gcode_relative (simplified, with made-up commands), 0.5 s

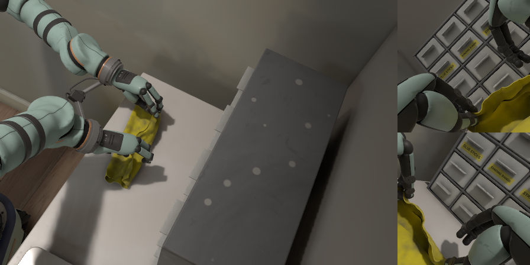R 609 117 57, 29 15 -94, 96 -9 28, 30, tips 12 18 105, 18 61 106, 3 60 105. L 634 228 59, 67 -28 -69, -66 20 -72, 0, tips 14 -33 105, 20 -43 106, 4 -38 105. Camera 668 -277 874, 7 50 -86, 98 11 14

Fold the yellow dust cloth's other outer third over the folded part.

T1 G91 G1 X-3.3 Y-38.5 Z-1.2 A-0.1 B13.1 C-1.6 S30.8
